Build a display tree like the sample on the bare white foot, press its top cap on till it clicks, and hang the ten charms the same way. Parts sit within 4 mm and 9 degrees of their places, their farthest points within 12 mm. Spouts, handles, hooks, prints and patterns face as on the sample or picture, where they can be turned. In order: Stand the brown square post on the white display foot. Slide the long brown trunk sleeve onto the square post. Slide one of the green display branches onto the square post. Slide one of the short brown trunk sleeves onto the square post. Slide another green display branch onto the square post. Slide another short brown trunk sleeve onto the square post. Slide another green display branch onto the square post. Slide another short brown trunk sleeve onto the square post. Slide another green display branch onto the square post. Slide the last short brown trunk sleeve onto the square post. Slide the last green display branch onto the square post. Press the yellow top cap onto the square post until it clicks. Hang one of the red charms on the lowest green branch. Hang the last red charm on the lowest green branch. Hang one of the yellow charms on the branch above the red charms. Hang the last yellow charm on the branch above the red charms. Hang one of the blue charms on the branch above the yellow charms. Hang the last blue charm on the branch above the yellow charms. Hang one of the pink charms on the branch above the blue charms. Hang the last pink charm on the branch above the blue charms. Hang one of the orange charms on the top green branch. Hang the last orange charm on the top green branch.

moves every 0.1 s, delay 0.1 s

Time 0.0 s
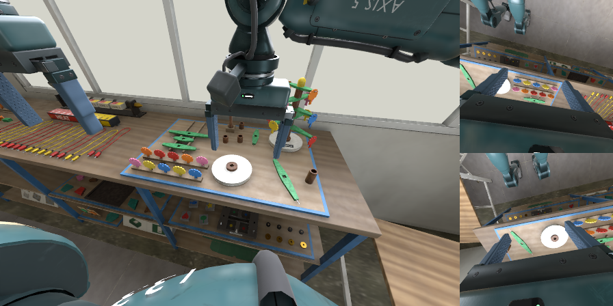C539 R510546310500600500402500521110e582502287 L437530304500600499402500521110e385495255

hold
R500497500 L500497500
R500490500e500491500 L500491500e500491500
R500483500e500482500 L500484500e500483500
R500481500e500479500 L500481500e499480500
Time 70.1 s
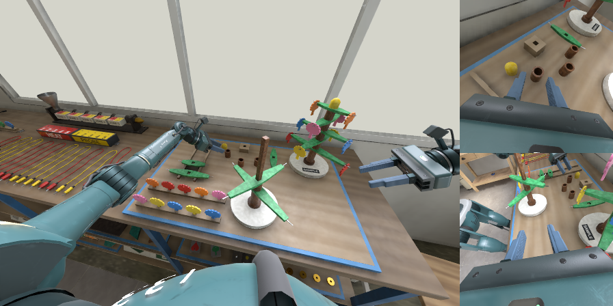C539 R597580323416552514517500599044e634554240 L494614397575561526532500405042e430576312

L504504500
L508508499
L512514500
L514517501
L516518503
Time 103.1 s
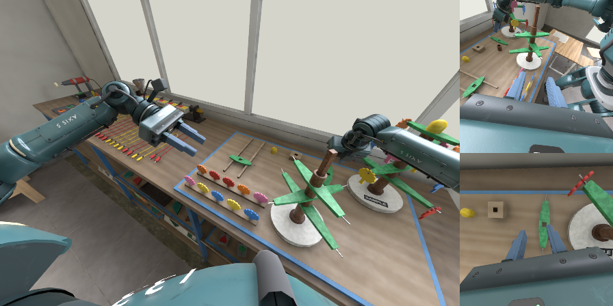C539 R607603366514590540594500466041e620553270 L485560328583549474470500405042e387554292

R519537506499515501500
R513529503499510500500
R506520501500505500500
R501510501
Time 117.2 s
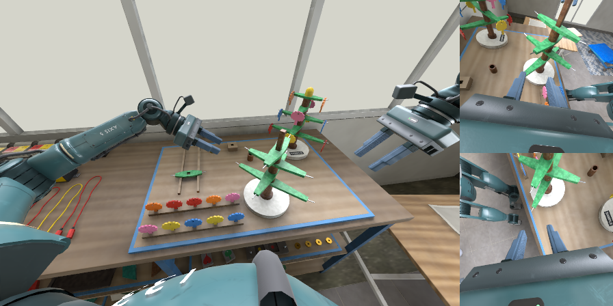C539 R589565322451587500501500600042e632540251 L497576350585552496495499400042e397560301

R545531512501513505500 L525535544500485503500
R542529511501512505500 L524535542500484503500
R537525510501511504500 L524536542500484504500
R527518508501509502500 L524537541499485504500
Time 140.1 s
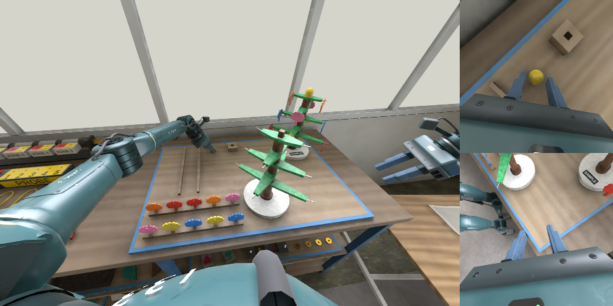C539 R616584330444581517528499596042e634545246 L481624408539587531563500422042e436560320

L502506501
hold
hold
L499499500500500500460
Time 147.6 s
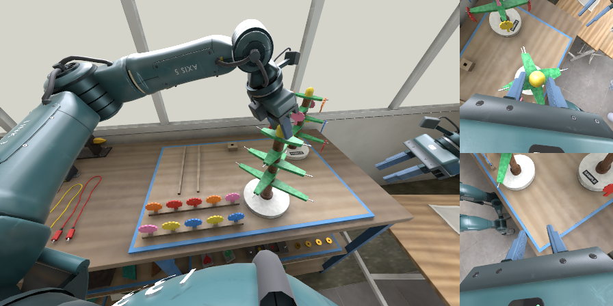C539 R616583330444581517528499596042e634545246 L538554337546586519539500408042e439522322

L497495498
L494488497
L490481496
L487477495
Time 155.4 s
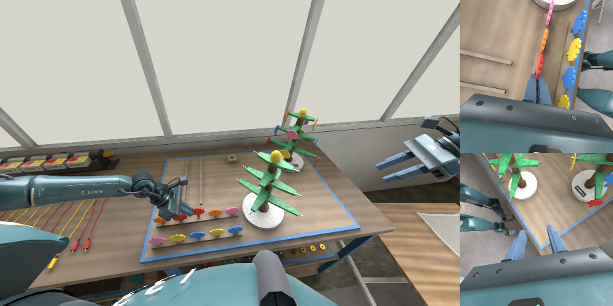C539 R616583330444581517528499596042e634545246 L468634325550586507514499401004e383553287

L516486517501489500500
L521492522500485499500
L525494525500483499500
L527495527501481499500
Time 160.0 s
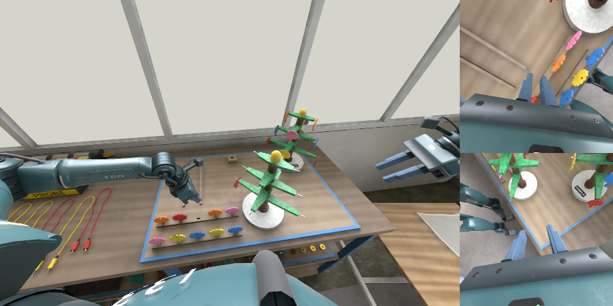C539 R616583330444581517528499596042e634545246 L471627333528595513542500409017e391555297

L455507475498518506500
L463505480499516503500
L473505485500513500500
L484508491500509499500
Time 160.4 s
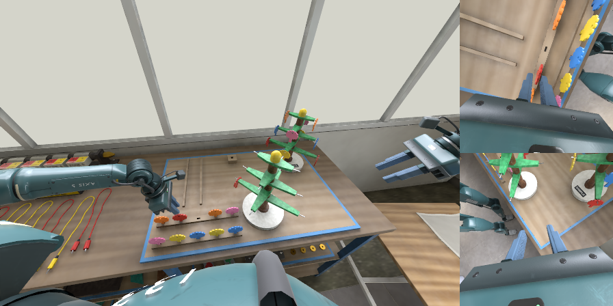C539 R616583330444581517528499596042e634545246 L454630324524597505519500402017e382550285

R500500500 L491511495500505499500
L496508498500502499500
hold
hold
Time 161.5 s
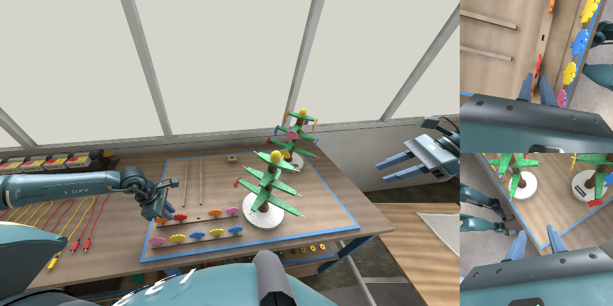C539 R616583330444581517528499596042e634545246 L450636322526597503512500401017e380550282

L500517500
L500512501
L500506500e502499504
hold
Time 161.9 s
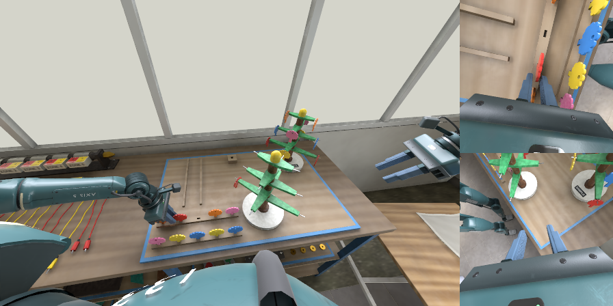C539 R616583330444581517528499596042e634545246 L450642322526597502512499401017e382553284

hold
L500500500500499500484
hold
L500500500500500500500
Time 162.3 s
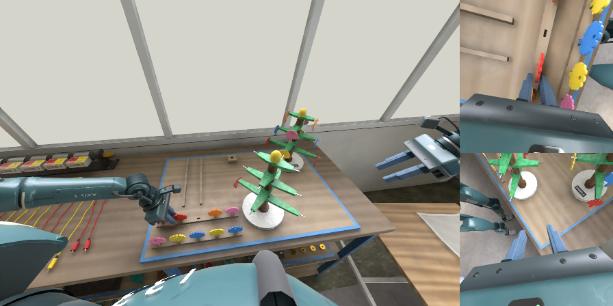C539 R616583330444581517528500596042e634545246 L450643322526597502512499401013e382552284

hold
hold
hold
L500492500
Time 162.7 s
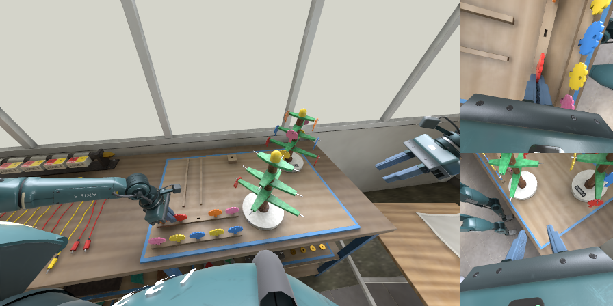C539 R616583330444581517528499596042e634545246 L450643322526597502512499401004e382552284

L501483499
L505474498
L511471497
L523474494
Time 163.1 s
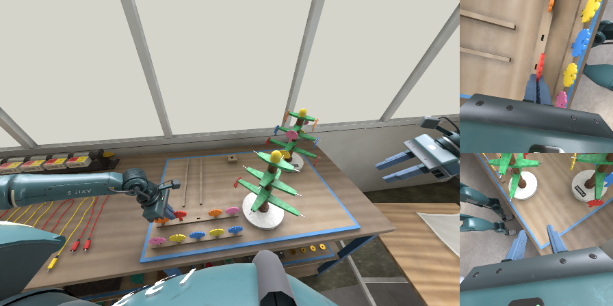C539 R616583330444581517528499596042e634545246 L451635321526597503512499401004e381550283

L536480490
L547484487500499501500
L553486486
L555487484
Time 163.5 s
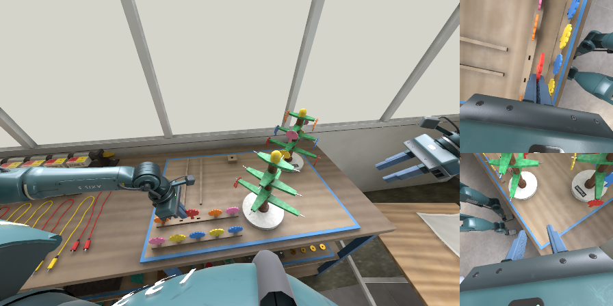C539 R616583330444581517528500596042e634545246 L467627317525597503513499401004e384551289

L554488483500499500500e536511537
L553490481500497500500
L554493480500496500500
L554496479500494500500
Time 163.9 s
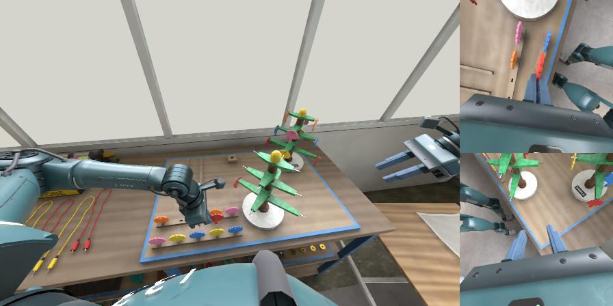C539 R616583330444581517528499596042e634545246 L489622310524597503515500401004e399556304

L554498480500492500500
L555501482500490500500
L555502484500488500500
L555503486500486500500
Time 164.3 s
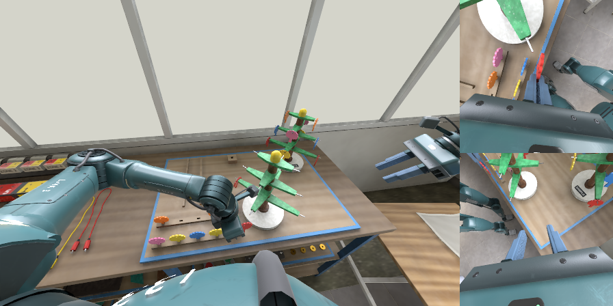C539 R616583330444581517528499596042e634545246 L511622302523597506527500404004e422565315

L556504488499485500500e565512505
L556505492500484499500e563510499
L556505497500483499500e560509494
L556505502500482499500e557510489
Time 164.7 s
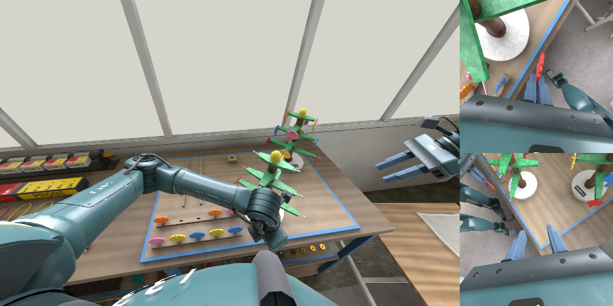C539 R616583330444581517528499596042e634545246 L534624298521597511547500412004e449571317

L556505506500482499500
L554506509501482499500
L551506511501482499500
L541505512501484498500
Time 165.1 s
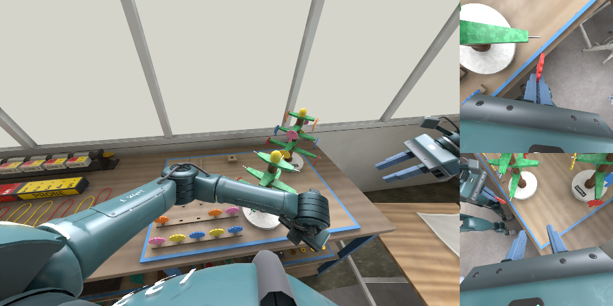C539 R616583330444581517528499596042e634545246 L557626301517597517569500427004e473573312

L528504512501488498500
L512504513501493499500
L501503512501496499500
L497502508
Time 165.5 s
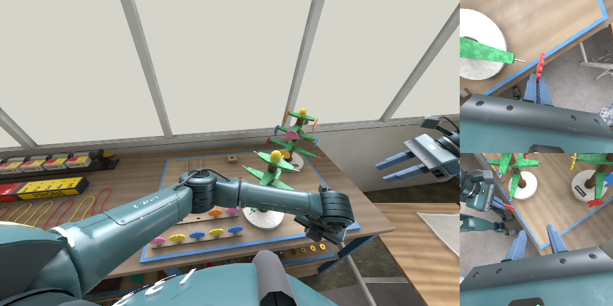C539 R616583330444581517528499596042e634545246 L567628305516597521579500439004e485573306

L498501503500500500500
hold
hold
hold
L497500503
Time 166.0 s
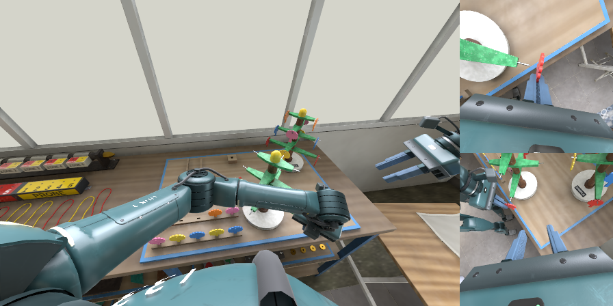C539 R616583330444581517528499596042e634545246 L567628307516596521579500439004e484573306

L494500507500501501500
L492501508500502501500
L492501508
L492502507
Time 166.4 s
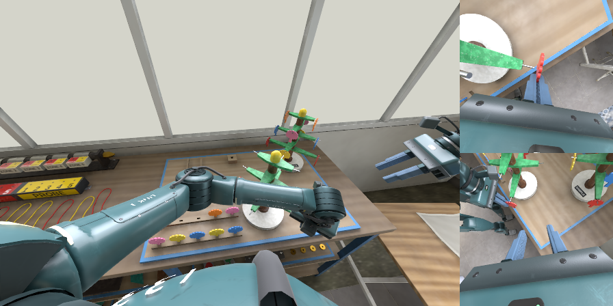C539 R616583330444581517528500596042e634545246 L565628309515597521578501438004e482573308

L493502506
L493503505
L493503505
hold
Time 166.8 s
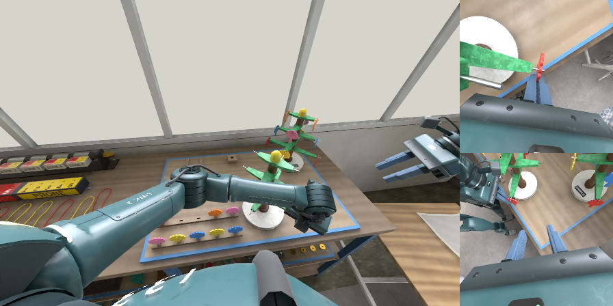C539 R616583330444581517528499596042e634545246 L562629311515597521578501438004e479573309

hold
L500500500
hold
L500500500500500500513
hold
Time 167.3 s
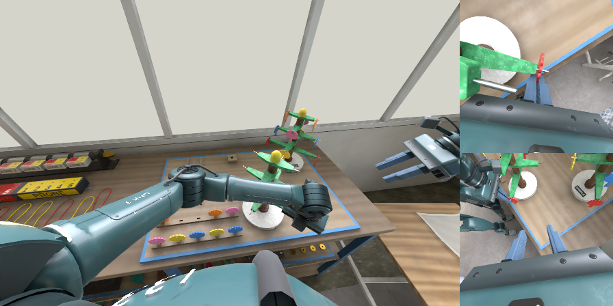C539 R616583330444581517528499596042e634545246 L561629312515597521578501438004e478573310

hold
hold
L500499500
L499492499
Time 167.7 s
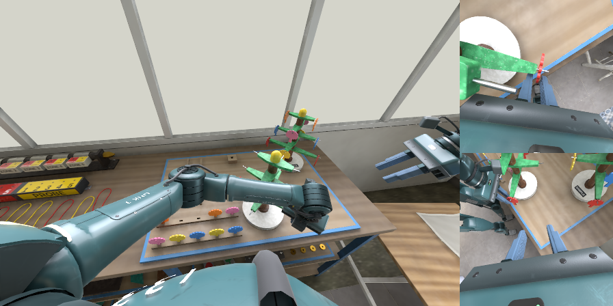C539 R616583330444581517528499596042e634545246 L561629312515597521578501438017e478573310

L497484497
L493474494500501500500
L488467492500503499500
L477463490501508498500
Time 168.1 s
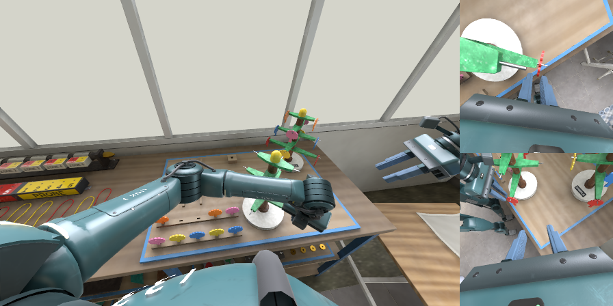C539 R616583330444581517528499596042e634545246 L559622310516597521578501437017e476571311

L466465490503513498500
L458469491504516497500
L453473493503517496500
L450479496502517497500
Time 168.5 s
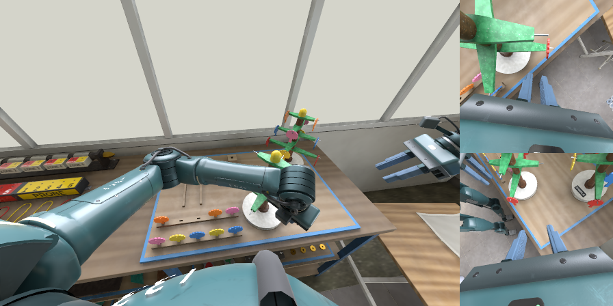C539 R616583330444581517528499596042e634545246 L544608306524595521565500424017e463566318

L448484500502518497500
L446492503502518497500
L445498504502517496500
L446508504502517496500
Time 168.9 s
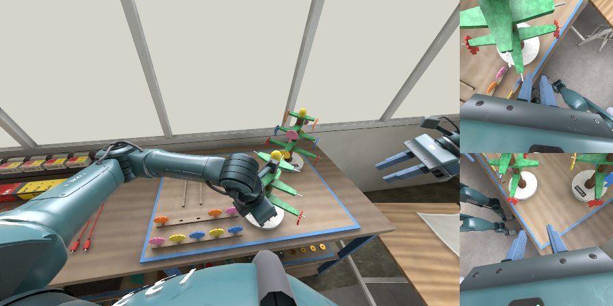C539 R616583330444581517528500596042e634545246 L523602306534593516544500410017e437563319

L448516504502516496500
L453526504502514496500
L457534504502511495500
L461541503501509496500
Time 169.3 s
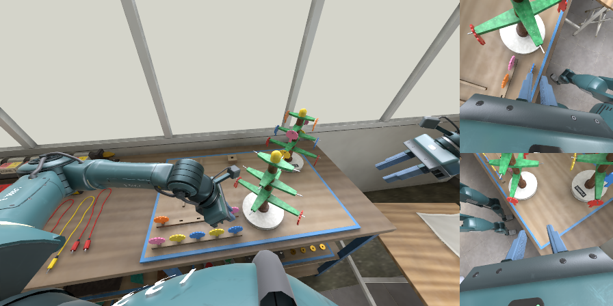C539 R616583330444581517528499596042e634545246 L502609308543590510524500403017e407562308

L465544502501507496500
L471543503501506497500
L477538502501504498500e485498482
L486530501500502499500
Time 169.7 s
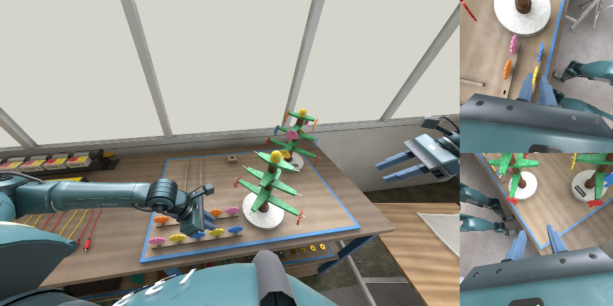C539 R616583330444581517528499596042e634545246 L489627309549587507514500401017e391562293

L494520501500501499500
L498511500
hold
hold
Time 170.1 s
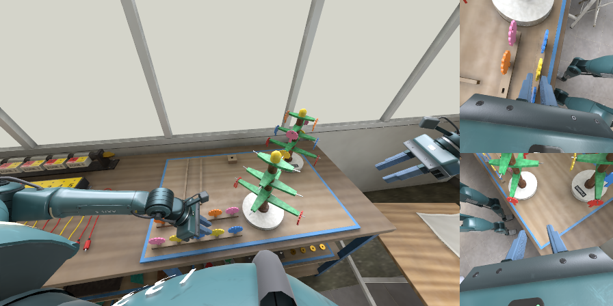C539 R616583330444581517528499596042e634545246 L486634309550586506513500401017e389563290

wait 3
L501504499
L502509497500501499500
L501514497
L500515499
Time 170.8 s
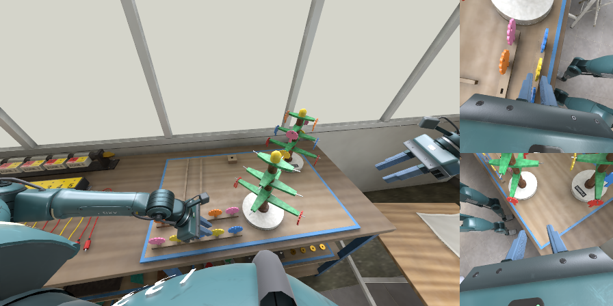C539 R616583330444581517528499596042e634545246 L486636308550586506512500401017e389564290

L500513500
L500509500
L500505500
hold
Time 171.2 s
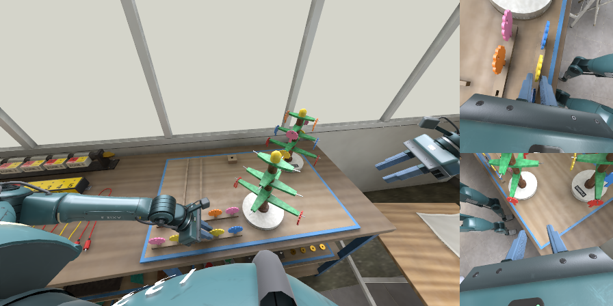C539 R616583330444581517528499596042e634545246 L487641308551586506512500401017e390566290

hold
L500500500499500500484
hold
hold
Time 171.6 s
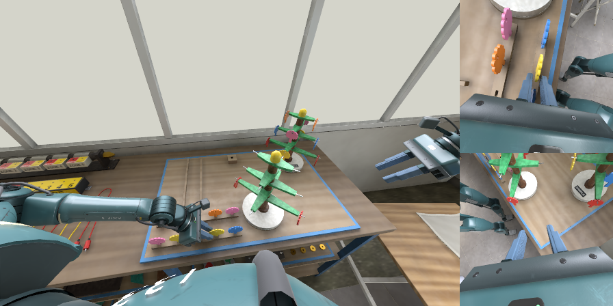C539 R616583330444581517528499596042e634545246 L487642308551586506512499401015e390567290

hold
hold
hold
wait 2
L500492500
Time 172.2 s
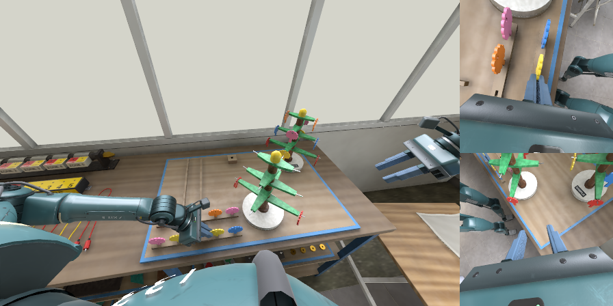C539 R616583330444581517528499596042e634545246 L487642308551586505512499401004e390567290

L501484500500501500500
L502475500500502500500
L505471499500504500500
L509473498500508501500
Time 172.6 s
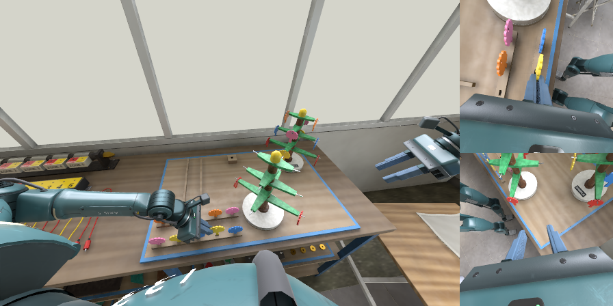C539 R616583330444581517528499596042e634545246 L487634308551586504510499401004e389564290

L513479498500512501500
L517484499500515500500e513496518
L519486499500516500500
L520487500500518500500
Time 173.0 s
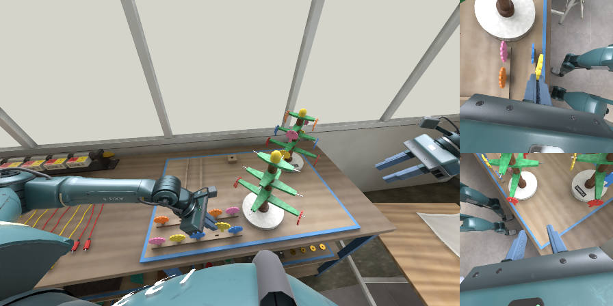C539 R616583330444581517528500596042e634545246 L493626307550586496492500400004e392562295

L521486500500519500500
L521487501500519500500
L521487501500519500500
L520488500500519500500
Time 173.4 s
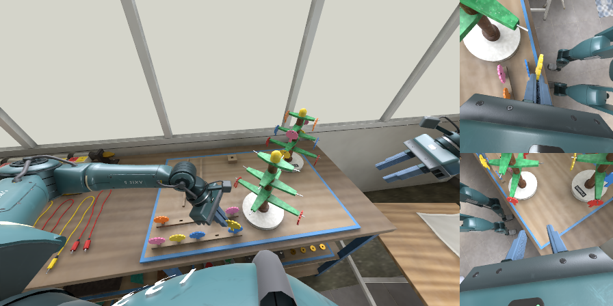C539 R616583330444581517528499596042e634545246 L501620308547587483466500406004e401561304

L519488500500518500500
L517491501500515500500
L514494503500512500500
L512497506500508500500
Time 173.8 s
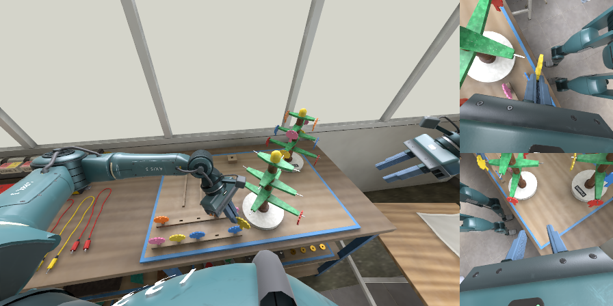C539 R616583330444581517528499596042e634545246 L509616308542587472445500417004e411561311

L510499508500504499500
L507500506
hold
L500500500500500500500
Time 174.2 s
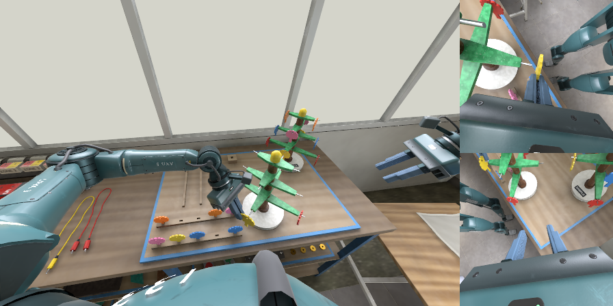C539 R616583330444581517528499596042e634545246 L512616310541586470440500420004e416562313

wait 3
L503500504500501501500
L506501508
L507502509
L506502508
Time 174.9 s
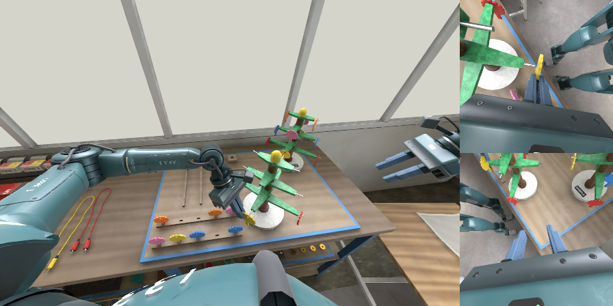C539 R616583330444581517528499596042e634545246 L513616312539587469439500421004e418562314

L506502508
L506503508
L504502505
hold
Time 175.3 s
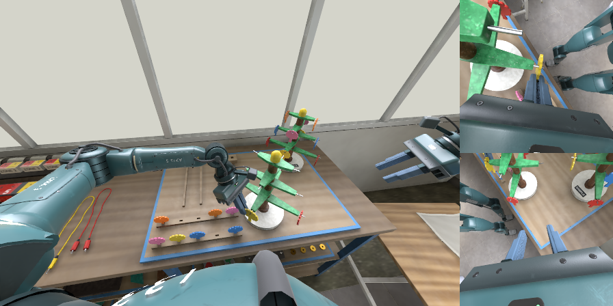C539 R616583330444581517528499596042e634545246 L516617315539587469439500421004e421562315

hold
hold
R493502496500499500500 L500500500500500500513
R484504492500498500500 L499499501
R472506486499496500500 L497494502
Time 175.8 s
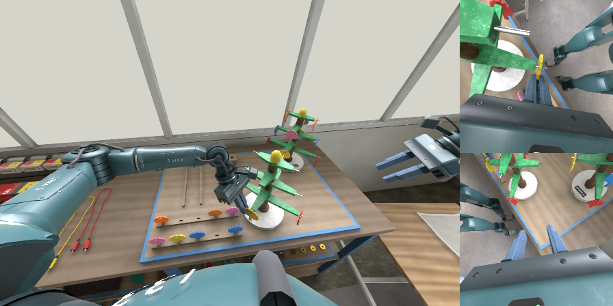C539 R615583329444581516528499596042e634545246 L516617316539587469439500421006e422562315

R462507482499495500500 L493487505
R454509479500494500500 L485481510500498500500
R450511476500494500500 L478480514500496500500e479485495
R448511476500493501500 L474486517500493500500
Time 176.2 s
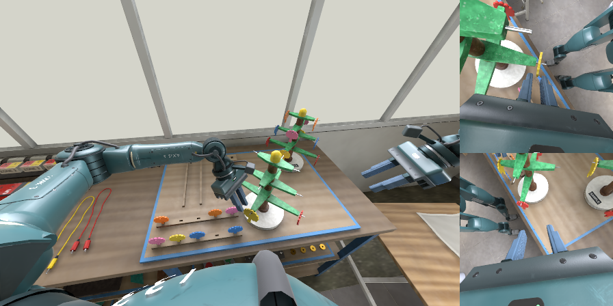C539 R601586322444582512521500598042e635546240 L513612318540587470440500420017e419560315

R447512477500493501500 L471496518500490500508
R448512478499494500500 L465502522500487499500
R448512478499495499496 L459505525500484499514
R447512480500495499500e498502509 L454506528500483499500
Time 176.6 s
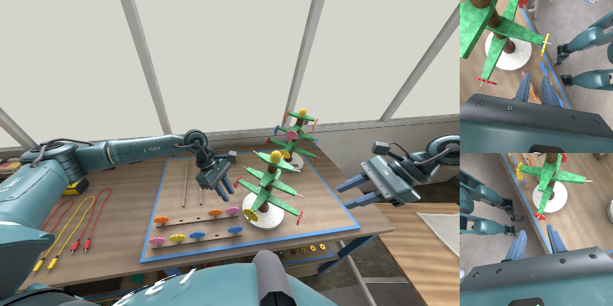C539 R579592313443582507512500599042e636548238 L501610326544586476452500413025e408556310

R447513481500496500496e497504512 L453507528499482499507
R447513483500497500500 L452507528499482499500
R447514484500497499497 L452507527500482499500
R447515485500497498500 L455506526500483499500
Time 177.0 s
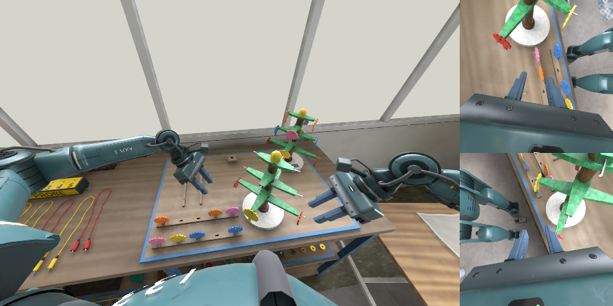C539 R557597305443582503506500600035e634550243 L482612337550586487475500403040e395555300

R447515487500498498496 L460506522500485499500
R447515488500498498500 L471504516500489499500
R447516489500498498497 L482503510500493500500
R446516491500498498500e469516542 L492501505
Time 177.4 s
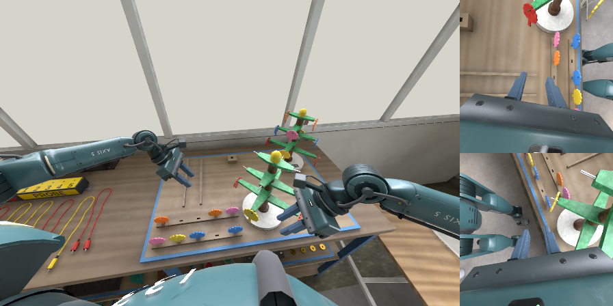C539 R535603299446584501503500600028e628556257 L466615347553585498496500400040e388553293

R446517493500499498496e464515542 L497501502
R446517495500499498500
R446518496500499497497
R447518500500498498500
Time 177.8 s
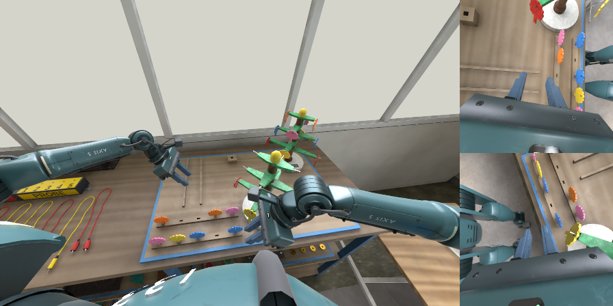C539 R512610296448586500500501600021e613563274 L463615348553585499499500400040e387553292

R447519504500497499500
R448520507500497499500
R448521510501496499500
R449522514501496500500
